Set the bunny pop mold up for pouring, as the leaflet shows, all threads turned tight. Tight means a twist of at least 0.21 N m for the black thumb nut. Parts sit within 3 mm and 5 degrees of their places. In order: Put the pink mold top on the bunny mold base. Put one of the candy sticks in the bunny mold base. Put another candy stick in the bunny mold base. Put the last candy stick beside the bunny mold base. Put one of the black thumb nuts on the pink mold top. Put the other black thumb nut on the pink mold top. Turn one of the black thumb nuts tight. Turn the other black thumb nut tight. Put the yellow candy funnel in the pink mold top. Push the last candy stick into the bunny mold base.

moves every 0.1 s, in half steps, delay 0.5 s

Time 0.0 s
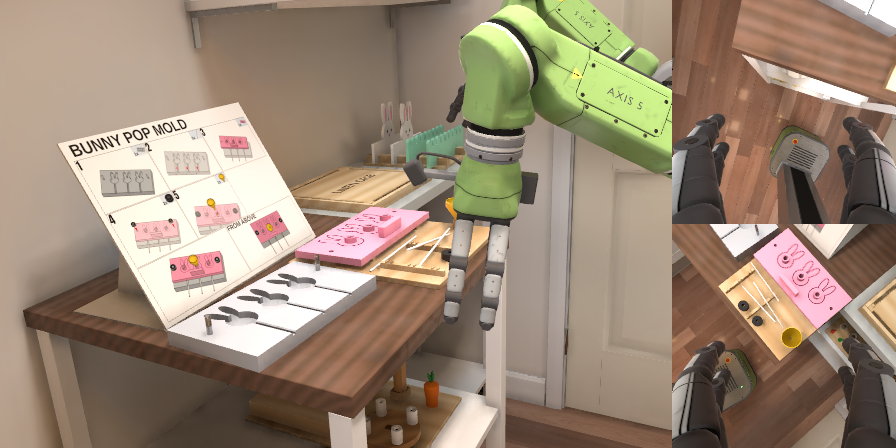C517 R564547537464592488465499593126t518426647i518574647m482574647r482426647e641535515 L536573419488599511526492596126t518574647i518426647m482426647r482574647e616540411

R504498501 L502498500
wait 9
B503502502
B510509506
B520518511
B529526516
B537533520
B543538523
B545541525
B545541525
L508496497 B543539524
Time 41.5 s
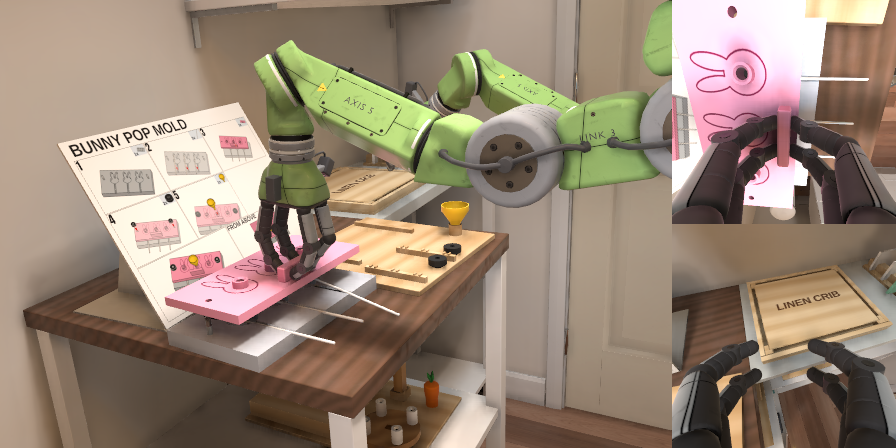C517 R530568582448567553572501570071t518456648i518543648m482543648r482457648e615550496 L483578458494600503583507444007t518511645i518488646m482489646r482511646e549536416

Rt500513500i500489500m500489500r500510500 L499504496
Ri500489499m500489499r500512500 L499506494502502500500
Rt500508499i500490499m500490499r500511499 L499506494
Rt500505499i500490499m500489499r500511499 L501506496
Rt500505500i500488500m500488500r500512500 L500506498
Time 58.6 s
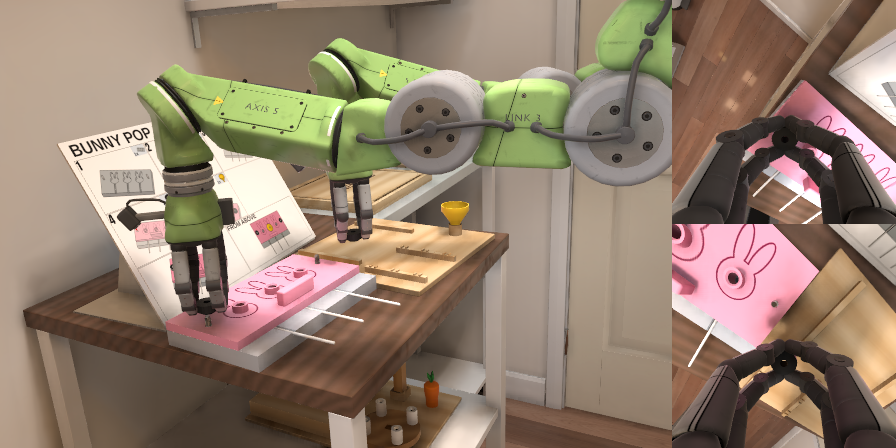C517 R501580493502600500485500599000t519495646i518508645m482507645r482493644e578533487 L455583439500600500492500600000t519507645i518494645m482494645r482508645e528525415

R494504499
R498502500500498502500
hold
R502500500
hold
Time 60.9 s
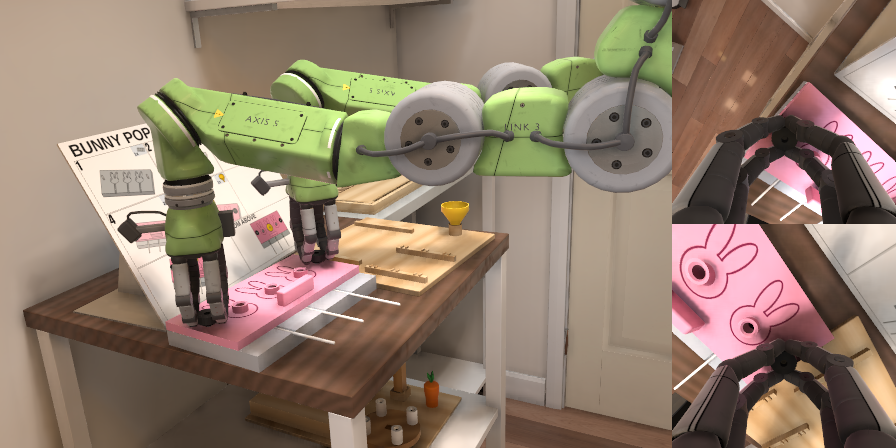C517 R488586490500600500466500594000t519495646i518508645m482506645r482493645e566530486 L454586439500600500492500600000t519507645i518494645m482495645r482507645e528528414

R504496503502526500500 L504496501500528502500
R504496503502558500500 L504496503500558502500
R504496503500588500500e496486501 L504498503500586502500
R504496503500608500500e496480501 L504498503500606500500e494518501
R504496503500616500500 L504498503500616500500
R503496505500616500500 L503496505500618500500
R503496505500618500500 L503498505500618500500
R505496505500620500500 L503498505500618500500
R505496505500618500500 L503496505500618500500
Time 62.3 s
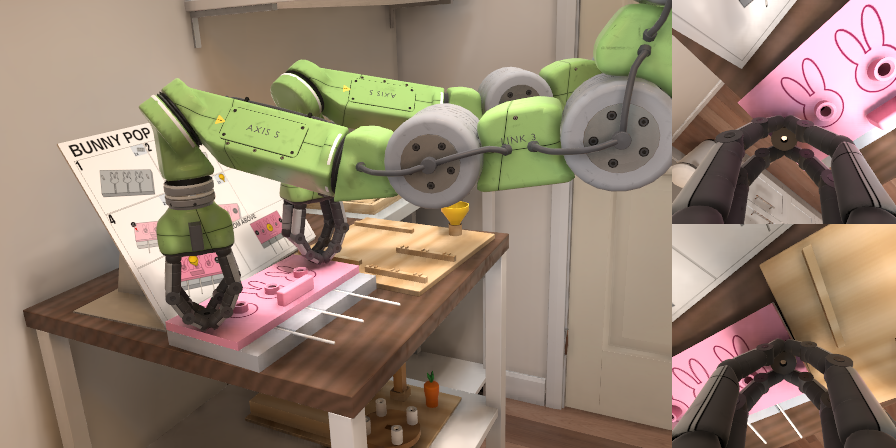C517 R489586490500600500592500540000t519495646i518507645m482506645r482493645e566532486 L454587439500600500599500514000t519507645i518494645m482495645r482507645e528534415

R506496503500618502500 L507498505500620502500
R508496503500618502500 L510498503498620500500
R506496503500618500500t499508496i500489495r500509496 L510498503498618500500
R506496503500618500500 L508498503500618500500
R506496503500618500500 L508498501500618500500
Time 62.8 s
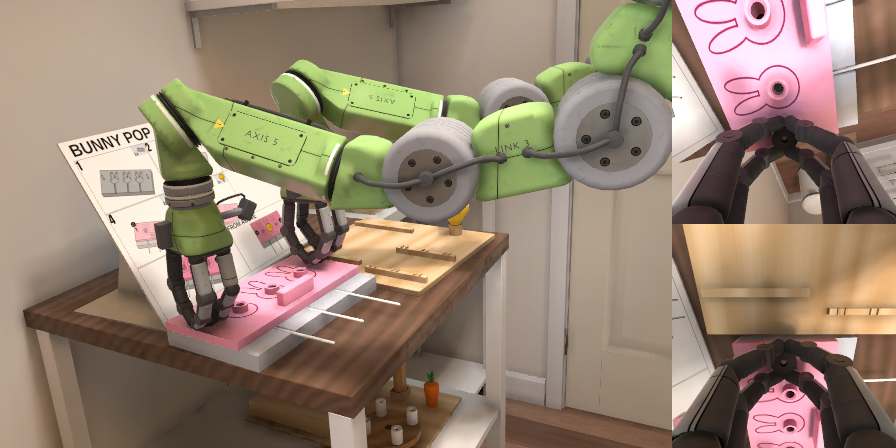C517 R488586490500600500576500435000t519495646i518507645m482506645r482493645e565536486 L454587439500600500556500417000t519507645i518494645m482495645r482507645e527538415

R506496503500620500500 L508496501498618500500
R506496503500618502500 L506498501498616500500
R506496503500618502500 L506498501500618500500
R504496503500618500500 L506496501500618500500
R504496503500614500500i500489495 L504498501500614500500t499495498
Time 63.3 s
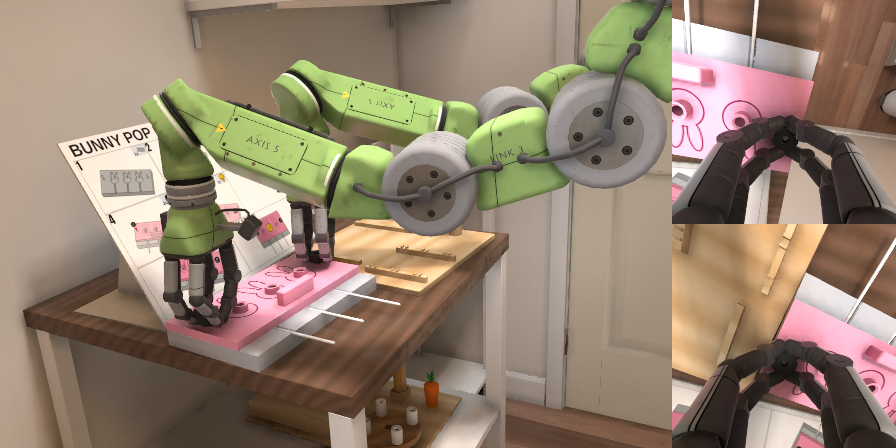C517 R488586490500600500475500403000t519495646i518507645m482507645r482494644e565539486 L455587439499600500450500414000t519507645i518494645m482495645r482508646e527542415

R504496503500596500500t499503498i500494497m500495497r500503498 L504498501500596500500t499498499i500505498m500503498r500494497
R504496503500572500500t499494500i500503500m500504500r500494501e494494501 L506496501500572500500t499505500i500495500m500494500r500503499e492520503
R504496503500540502500t499488501i500510501m500510501r500488502 L506498501500540500500t499510502i500489502m500488502r500509501
Rt499487501i500511502m500511502r500488502 Lt499510501i500487501m500486502r500510501
Rt500489501i500512502m500511502r500489502 Lt499510502i500488502m500486502r500510502
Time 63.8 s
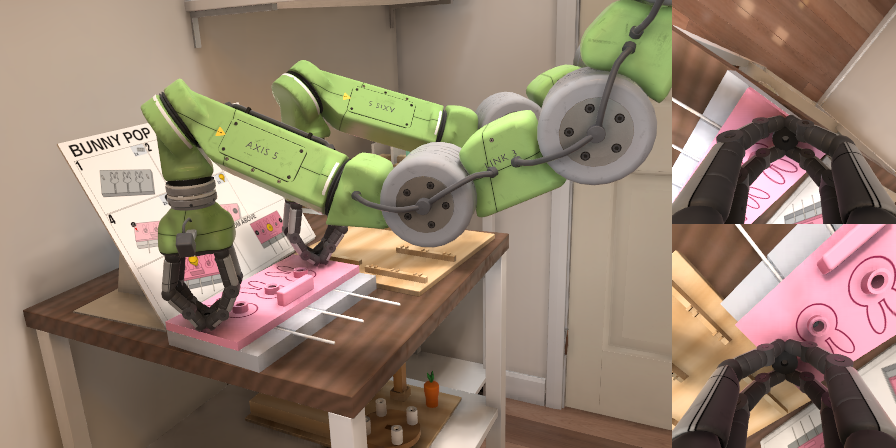C517 R489587490500600500402500481000t519495646i518507645m482507645r482495644e564541486 L455587439500600500400500507000t519507645i518494645m482496645r482508646e526545415

Rt500495501i500506501m500505501r500495501 Lt500507501i500495501m500494501r500505501
Rt500499500i500501500m500501500r500499500 Li500499500m500499500r500501500
Rt500502500 L500498500t500499500
R502500498 Lr500499500
R502500498r500501500
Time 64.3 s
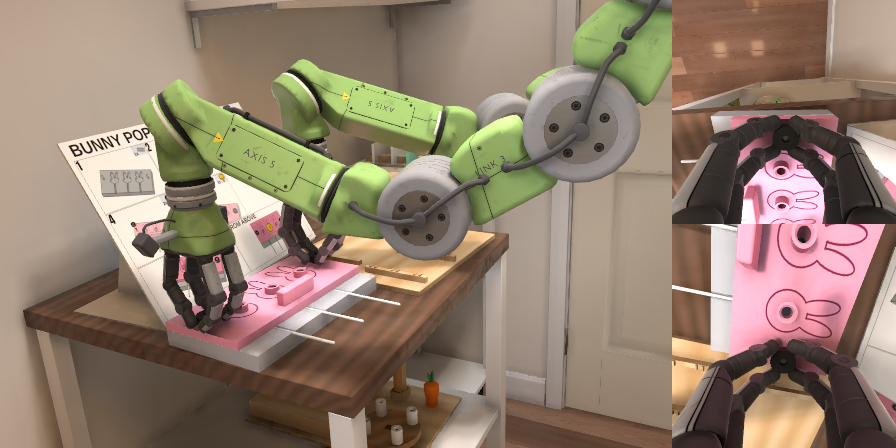C517 R488586490500600500406500535013t518485646i518514646m482514646r482486646e564541486 L455587439500600501419500559012t519515646i518486646m482487646r482514646e525548415

Lt500498500
hold
L504496501
hold
R504500501500486500500 L504498501498486502500
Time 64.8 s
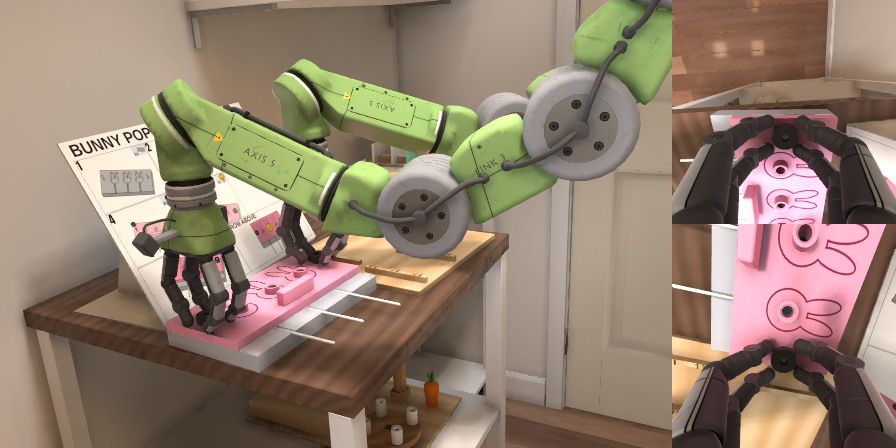C517 R488586490500600500406500535021t518482647i518519647m482518647r482481647e564541486 L455587439500600501419500559022t518520647i518482646m482481647r482519646e525548415

R504500501500460498500 L504498501498460502500
R504498501500430498500 L504498501500430500500
R502496500500402500500 L502496500500402500500
R504498501500386500500 L502498500500386500500
R504498501500382500500 L502498502500382502500
R504498501500382500500 L504498503502382502500e502492500
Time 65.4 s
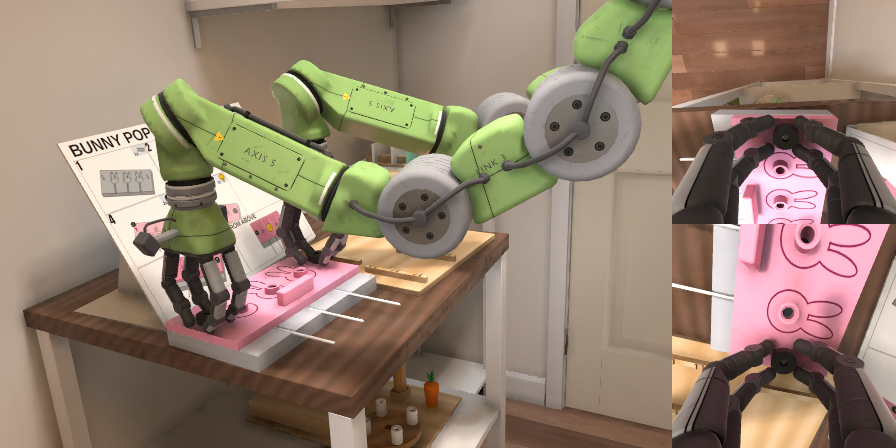C517 R488587490500600500405500531020t518482647i518519647m482518647r482482647e564541486 L455587439500600500417500555020t518518647i518482646m482481647r482518647e525548416

R504498501500382500500e500496502 L504496501502382502500
R504500501500384500500 L502496500500384500500
R504500501500382500500 L502498500500382500500
R504498501500382500500 L502498500502382500500
R504498501500382500500 L504498501502384500500e500494500
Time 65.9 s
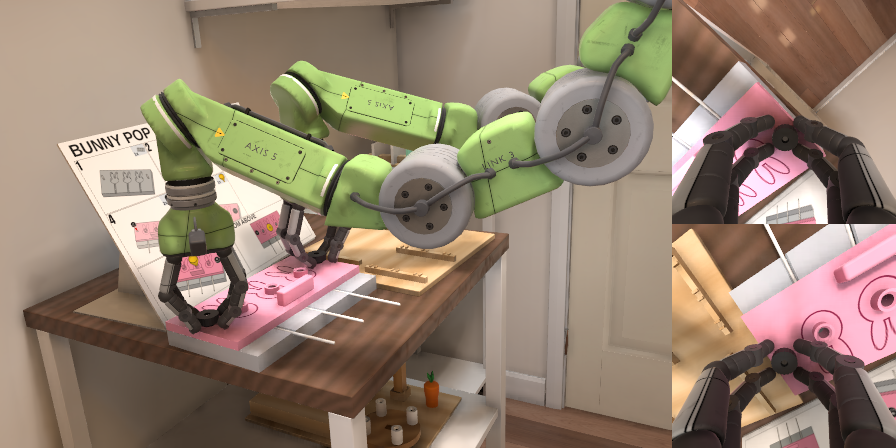C517 R488587490501600501417501444020t518482647i518518647m482518647r482482647e564539486 L455587439500600499405499468020t518518647i518482646m482481647r482518647e526545415

R502496500500382500500 L504496501500384502500
R504498501500384500500 L502496500500382502500
R504498501500384500500 L504500501502382500500
R504498501500382500500 L504498501502382500500
R504498503500382500500 L504498501500382500500
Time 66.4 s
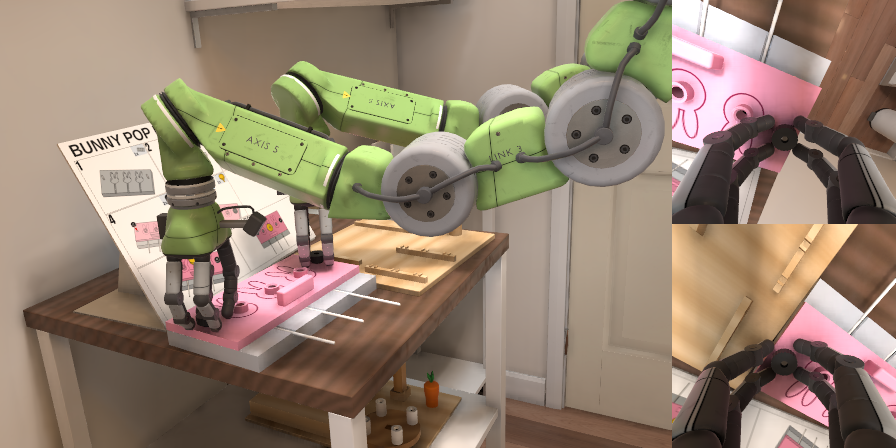C517 R489587490500600501514501401020t518482647i518518647m482518647r482482647e565538486 L455587439500600500487500401020t518518647i518482646m482481647r482518647e527541415

R504498501500382500500 L502498500500382502500
R502498500500382500500e498492502 L502498500500384502500e500488500
R504498501500382500500 L504496501502382502500
R502498500500384500500 L504496501502382502500
R504498501500384500500 L504498501500384500500
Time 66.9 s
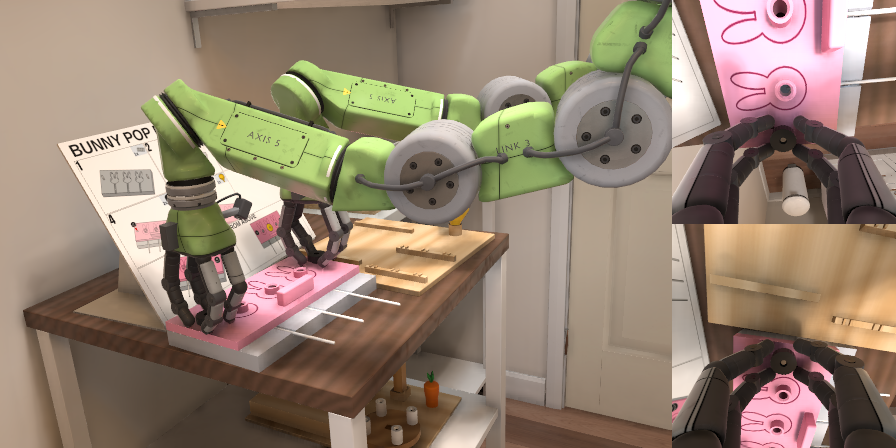C517 R489587490500600501595500469020t518482647i518518647m482518647r482482647e565535486 L455587439500600500584500445020t518518647i518482646m482481647r482518647e527538415

R504498501500382500500t500505500i500494500m500495500r500505500e500492502 L502498500500382500500t500494500i500505500m500505500r500495500e496484501
R504498503500380500500 L502496500502382502500
R502498502500394500500t500505500i500494500m500495500r500505500 L504498501502394502500t500494500m500505500r500495500
R502498500500416500500t500505500i500494500m500494500r500506500 L504498501500416500500t500494500i500505500m500505500r500495500
R504498501500446500500t500505500i500494500m500495500r500505500 L504498501500446500500t500494500i500505500m500505500r500495500
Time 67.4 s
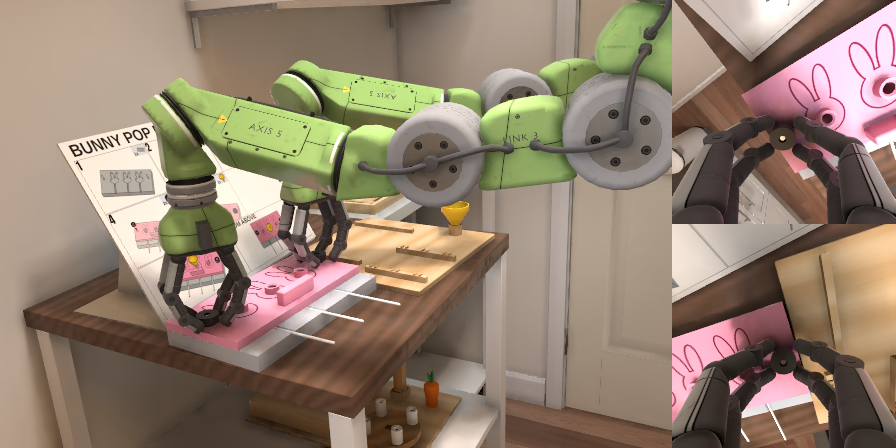C517 R489587490500600501577500564020t518482647i518518647m482518647r482482647e566532486 L455587439499600500591501542020t518518647i518482646m482481647r482518647e528533415

R504498501500476500500t500505500i500497500m500494500r500501500e498484502 L502498500500476500500t500499499i500499500m500505500r500495500e498498502
Rt500499500i500499499m500494500 Li500499500m500505500r500495500
Rt500502499i500497498m500496499r500502499 Lm500506500r500495500
Rt500506498i500491497m500494497r500508497 L504498501m500506500r500499500
Rt500510497i500486495m500490495r500513495 Lt500495499i500505499m500504498r500496498
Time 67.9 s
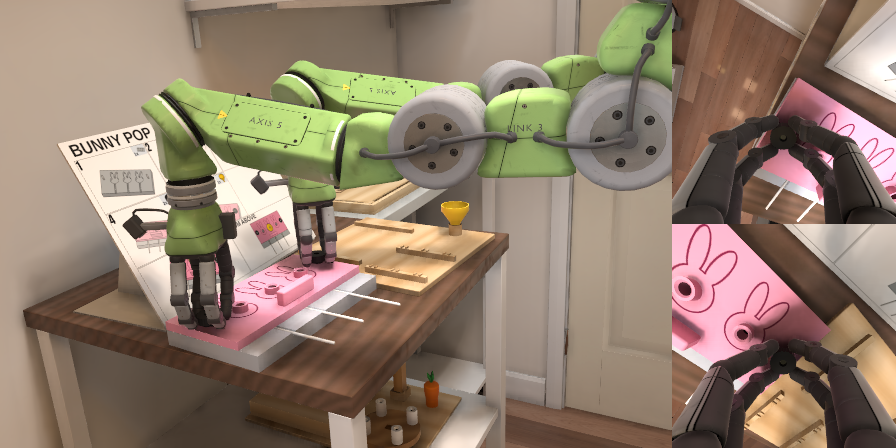C517 R488587490500600501483499598009t518487647i518513647m482513647r482487647e566529486 L455587439499600500509500600010t518512647i518486646m482486647r482513647e528529415

R504498501498504500500t500510496i500485494m500489494r500514494 L504498501500504500500t500492497i500510496m500508495r500491495
R504498501498526500500t500507497i500489496m500491496r500510497 L504498501500526500500t500489495i500514494m500512493r500486493
R504498501498552500500 L502496500500552500500t500493497i500509496m500507496r500491496
R504498501500580500500 L502496500500578500500m500507497
R504498501500600500500 L502496500500598500500
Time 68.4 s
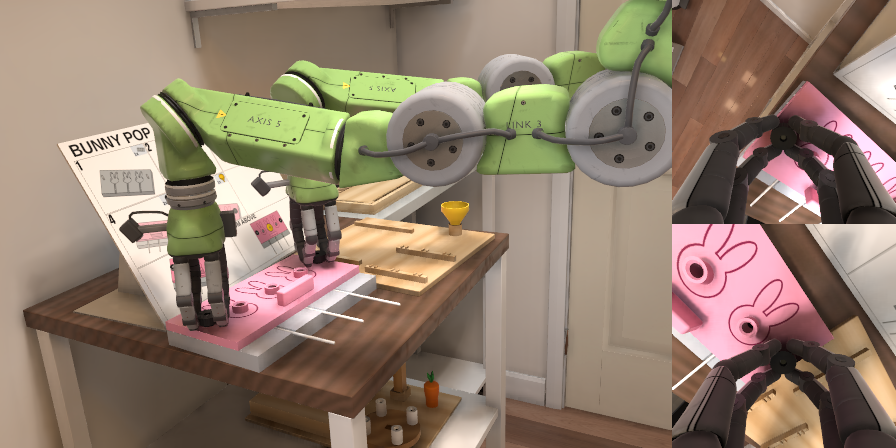C517 R488587490500600501466499594004t519490647i518510647m482507647r482489647e566527486 L455587439500600500492500600010t518512647i518487647m482491648r482508647e528529415

R504498501500606500500t499507497r500509496e496506501 L502496500500606500500i500509496m500508496r500491496e494520501
R504498501500608500500t499508496i500488494m500489495r500511495 L502496500500610500500t500493497i500511496m500509496r500490495
R504498501500610500500t499509496i500487494m500488494r500512494 L502496500500610500500t500492497i500512495m500510495r500488495
R504498501500610500500i500486494m500487494 L502496502500608500500m500511495r500488494
R504498501500608500500r500512494 L502496502500608500500i500512495
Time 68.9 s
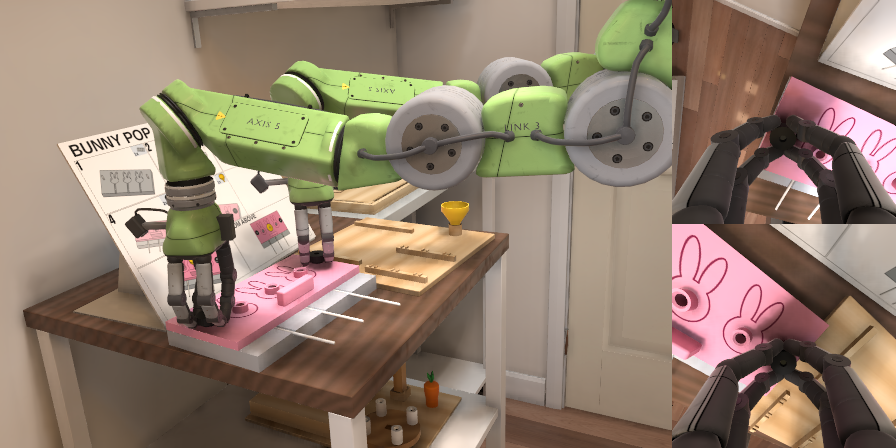C517 R488587490500600500503500600000t519493647i518507646m482507646r482493646e566529486 L455587439500600500529500596005t519510646i518488646m482494646r482506646e528530415

R504498501500608498500 L504496503500610500500t499492496i500513495r500487494
R504498501500608498500e492500501 L503496505500610500500m500511495e494518503
R504498501500610500500 L503496505500608500500
R506498501500610500500 L503496505500608500500
R506498501500608500500 L503496505500610500500
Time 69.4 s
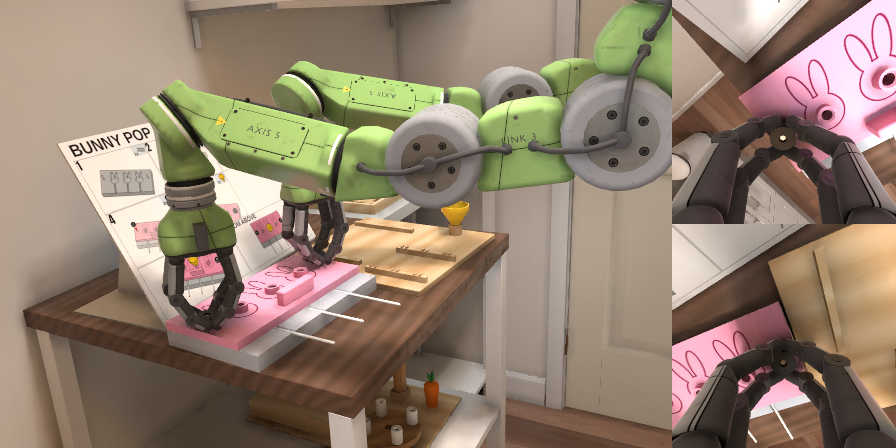C517 R489587490500600499587500550000t519493646i518506646m482507646r482493646e566532486 L455587439500600500597500525004t519509646i518489646m482494646r482506646e528534415

R504498501500608500500 L505496505500610500500
R504498501500610500500 L505496505500608500500
R506498501500608500500 L505496505500608500500
R506498501500608500500 L507496505500610498500
R506498501498610498500 L508496503500610500500i501511495
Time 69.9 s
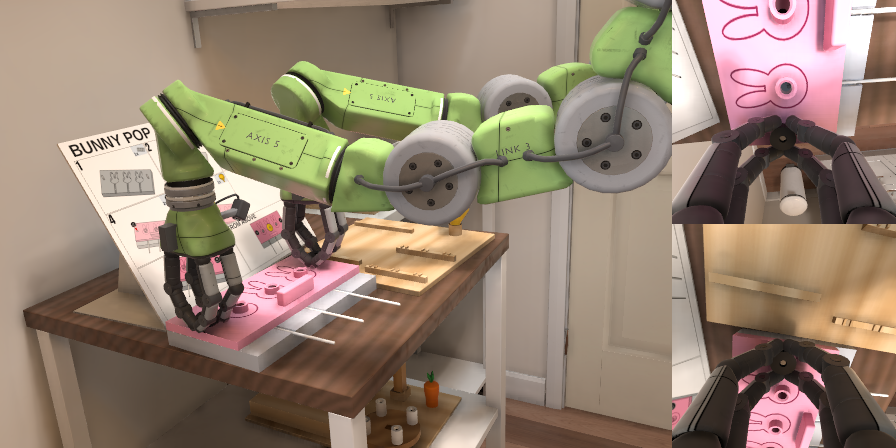C517 R489587490500600500587500451000t519493647i518506646m482506646r482493646e566535486 L454587439500600500571500430004t519509646i518489646m482494646r482506646e527539415

R506496501498610500500 L508496503500608500500
R506496501500610500500 L508496503500610500500
R506498501500608500500 L508496503500610500500
R506496501500608500500 L508496501500608500500
R506496501500610500500 L508496501498608500500
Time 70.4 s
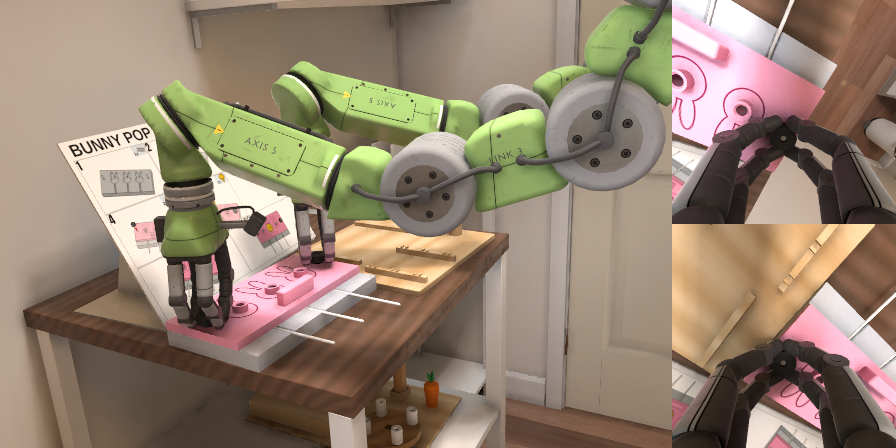C517 R488587489500600500502500400000t519493647i518506646m482506646r482493646e565538486 L454587439500600500476500403003t519510646i518490646m482494646r482506646e526542415

R504496501500610500500 L508496501498610500500
R506496501500606500500 L508496501500606500500t500493498i501508497m500508497r500490496
R506496501500588500500t499504497i500493496m500493496r500506497 L506496501500588500500t500498499i500503499m500503499r500497499
R504496501500566500500t499496499i500504498m500503499r500496499 L506496501500566500500t500501500i500499500m500499500r500501500
R504496501500536500500t500490500i500511500m500510500r500489501 L506496499500536500500m500499500r500501500
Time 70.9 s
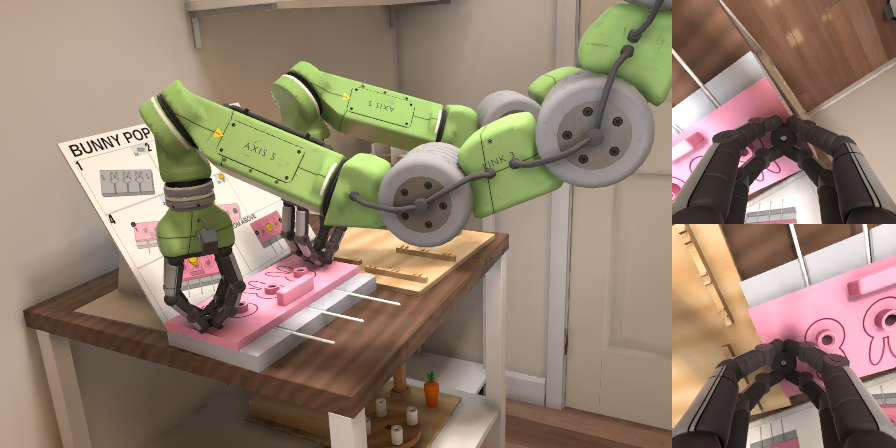C517 R488587490500600500415500447000t519493646i518506647m482507646r482494646e565540486 L454587439500600500404500471004t519510646i518490646m482494646r482506646e526545415

Rt500489501i500512501m500511501r500488501 L506496499500512500500t500502500i500499500m500498500r500501500
Rt500490501i500512501m500512501r500488502 Lt500502500i500498500m500497500r500502500
R504498501t500496501i500507501m500506501r500494501 Lt499505499i500494499m500491500r500507499
Rt499500500i500502500m500501500r500499500 L502498500t499507499i500492499m500487500r500510499
Rt500501500i500499500 Lt499507499i500495500m500488500r500510499
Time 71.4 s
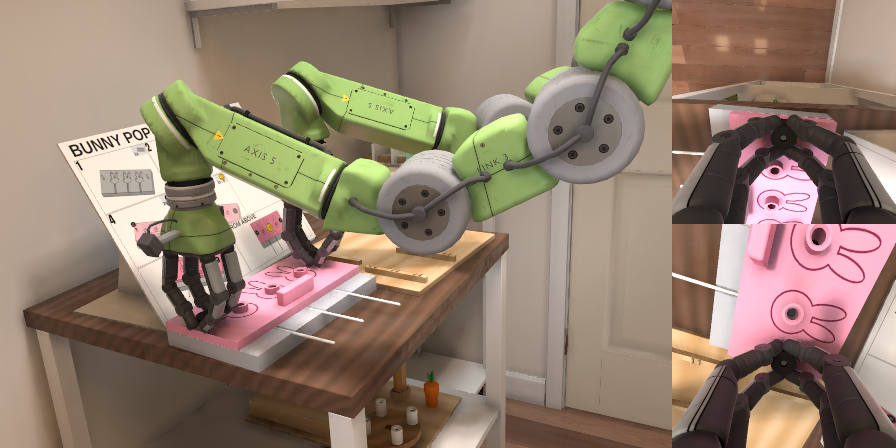C517 R488587490500600500405500531000t519492646i518507646m482507646r482493646e564542486 L455587439500600500416500554006t519511647i518489647m482494646r482508647e525547416

Ri500498500 Lt500502500i500498501m500494501r500505500
R504498503r500501500 Lm500499501r500501501
Lt500498501
hold
Lr500499500
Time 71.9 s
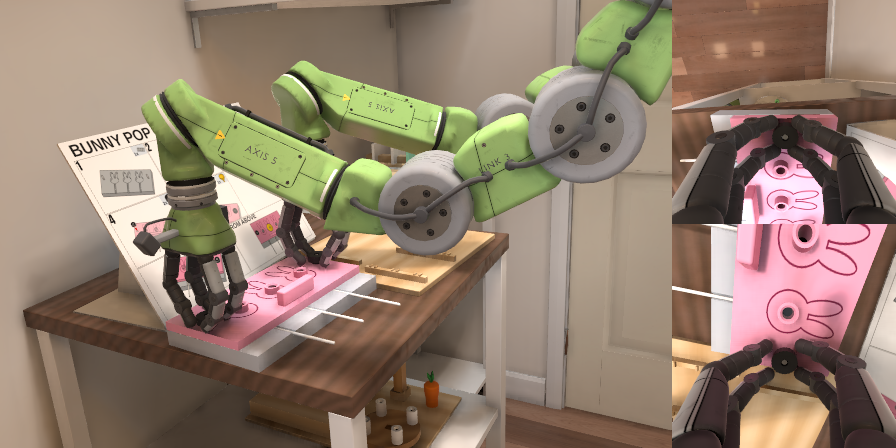C517 R489587490500600500407500536023t519481647i518520647m482519647r482480647e564541486 L455587439500600500419500559017t519517646i518484646m482487646r482514646e525547416

R504498501
R504498501500486500500 L504498501500488500500
R504498501500462500500 L504496501500462500500
R504498501500436500500 L504496501500434500500
R504498501500410500500 L502498500500410500500
R504496501500396502500 L502498500500398500500
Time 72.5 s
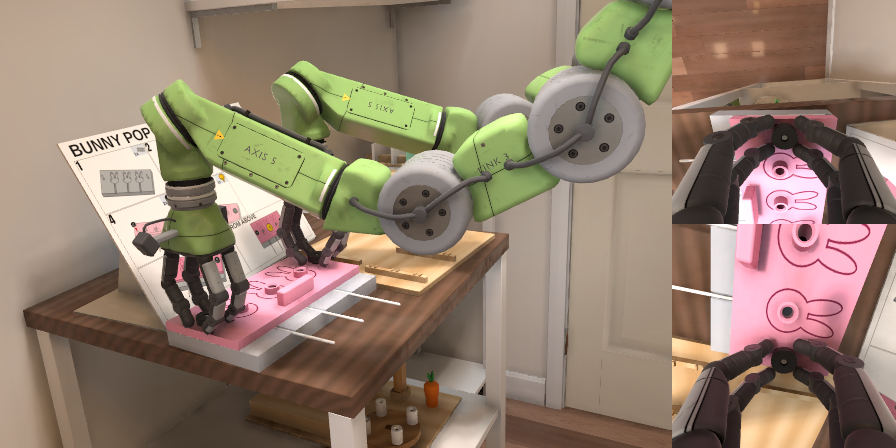C517 R489587490500600500407500536021t519481647i518518647m482518647r482482647e564541486 L455587439500600500419500559021t518518647i518482647m482482647r482518647e525547416

R504498501500392502500 L504496501500392500500
R504498501500392500500 L504496501500390500500
R504498501500392500500 L504498501500392500500
R502496500500390500500 L502498500500392500500
R502498502500390500500 L502498500500392500500e496494501
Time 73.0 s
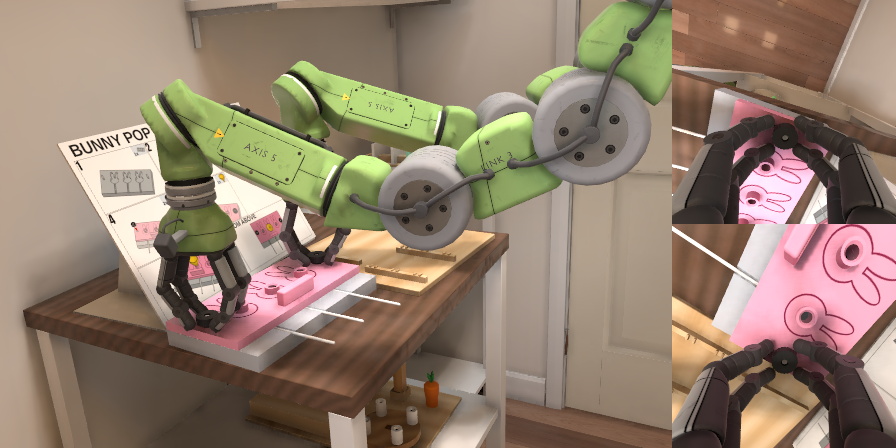C517 R489587490500600500400500490021t519481647i518518647m482518647r482482647e564541486 L455587439500600500401500516020t518518647i518482647m482482647r482518647e525545415

R504498501500392500500 L504496501500392500500
R504498501500392500500 L504496503500390500500
R504498501500392502500 L504498501500392500500
R504498501500390502500 L504498501500392502500
R504498501500390500500 L502498500500392502500
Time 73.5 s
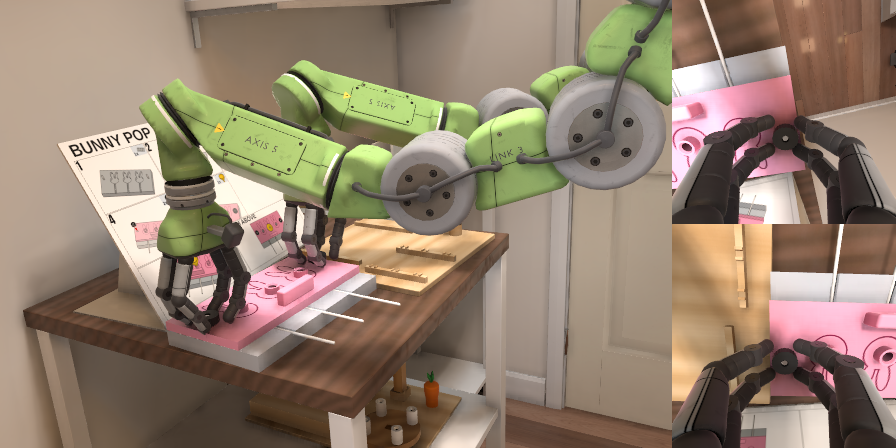C517 R489587490500600500448500414021t519481647i518518647m482518647r482482647e565539486 L455587439500600500428500431020t518518647i518482647m482482647r482518647e526541415

R502498500500392500500 L502498500500392500500
R502500500500392502500 L502498500500390500500
R504498501500390502500 L504498501500390500500
R504498501500392500500 L504498501500392500500
R504498501500392500500e496492501 L504498501500392500500e498488502
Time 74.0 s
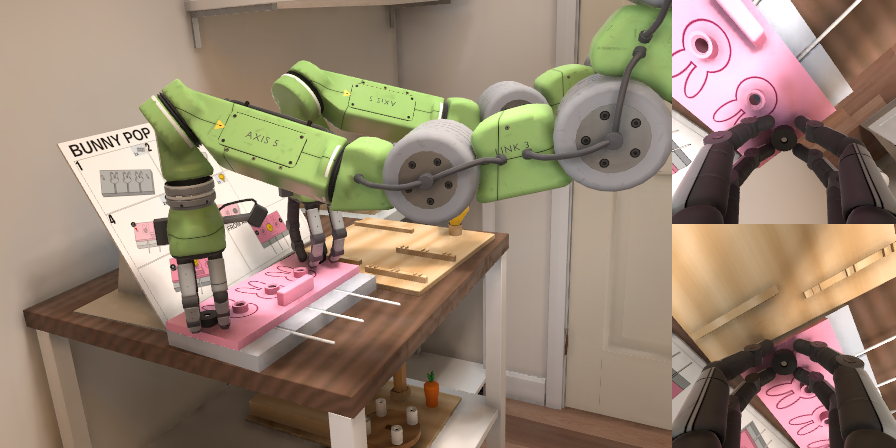C517 R489587490500600500547500412021t519481647i518518647m482518647r482482647e565537486 L455587439500600500522500403020t518518647i518482647m482482647r482518647e527538415

R504498501500392502500 L504496501500392500500
R504498501500390502500 L504498501500392500500
R504498503500392500500 L502498500500392502500
R502498500500392500500 L502498500500392502500
R502498500500390502500t500506500i500495500m500495500r500505500e496492501 L504496501500390500500t500494500i500505500m500505500r500495500e498486502
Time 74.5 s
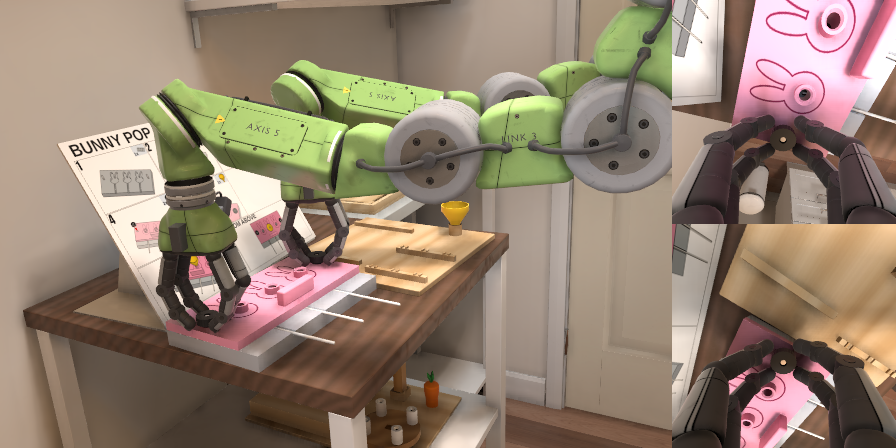C517 R489587490500600500600500506021t519481647i518518647m482518647r482482647e565533486 L455587439500600500598500480020t518518647i518482647m482482647r482518647e528532415

R504498501500392502500 L504496501500390500500
R504498501500404500500t500506500i500495500m500495500r500505500 L502498500500404500500t500494500i500505500m500505500r500495500
R504498501500422500500t500506500i500494500m500495500r500505500 L502498500500424500500t500494500i500505500m500505500r500494500
R504498501500448500500t500501500i500495500m500495500r500505500 L504498501500448500500t500494500i500501500m500505500r500495500
R504498501500478500500i500494500m500495500r500505500 L506496501500478502500t500494500i500499500m500505500r500494500
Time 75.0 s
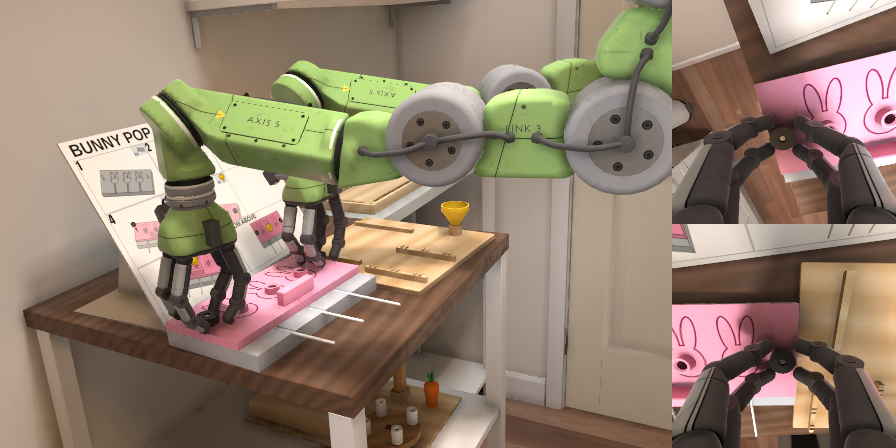C517 R489587490500600500546500589021t519481647i518518647m482518647r482482647e566530486 L455587439500600500568500574020t518518647i518482647m482482647r482518647e528528415

R504498501i500499500m500495500r500506500 L506498501t500500499m500501500r500494500
Ri500500499m500494500r500506500 Lt500498498i500502499m500502499r500498499
Rt500503499i500494498m500497499r500504498 Lt500494497i500508497m500507497r500495497
Rt500507497i500488495m500493496r500508495 Lt500490496i500513495m500512495r500491495
R504498501500504500500t500508497i500486495m500492495r500508495 L504496501498504500500t500488496i500515494m500514494r500488494
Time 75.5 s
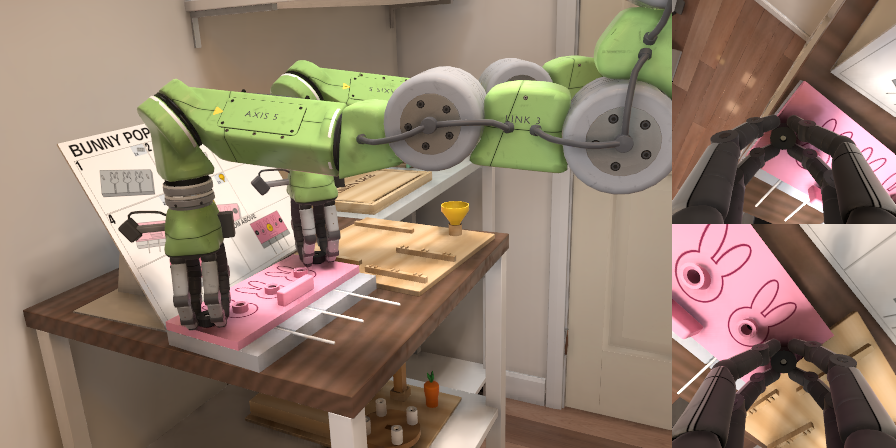C517 R489587490500600500468500595007t519489647i518512647m482511647r482488647e566528486 L454587439501600500494500600006t518510647i518488647m482488647r482511647e528524414

R504498501500528500500i500488495 L504496501498528500500t499491496i500513495m500511495r500491496
R504496501500556502500i500488495m500491496r500509496 L504496501500556500500t499492497i500511496m500508497r500493497
R506496501500584502500 L504496501500584500500i500511496m500509496r500492497
R504496501500606500500t499506498m500490496e496492501 L504496501500606500500i500508497m500508497r500493497e494522501
R504496501498616500500t499507497m500490495r500510495 L504496499500616498500i500509497
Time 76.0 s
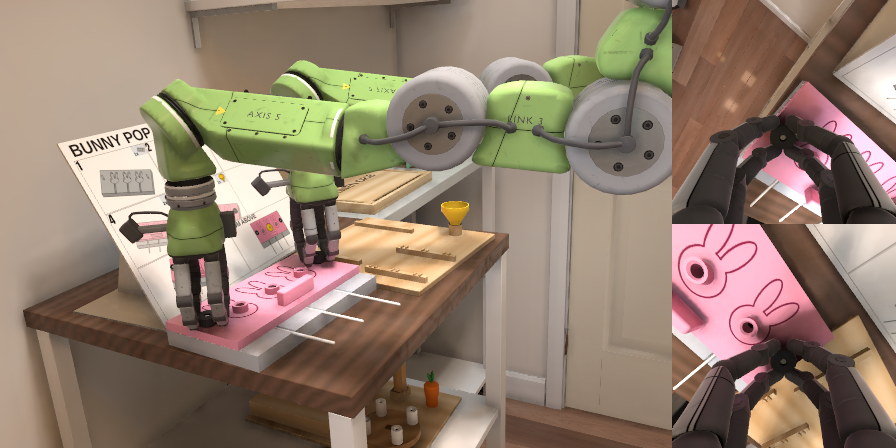C517 R489587490500600500466500594005t519490646i518511647m482507647r482492647e566528486 L455587439500600500492500600005t519508647i518488646m482491646r482507646e529525414

R504496501500618500500t499508497i500488495m500489495r500512495 L504496499500618498500t499493497i500510496m500510496r500491496
R504496501500620500500m500488494 L504496501500618500500i500512495m500511494r500490495
R504496501500618500500 L504496501502618500500t499492496m500512494r500489495
R504496503500618500500e494504501 L504496501502618500500i500512495e494522501
R504496503500618500500 L504496501500618500500
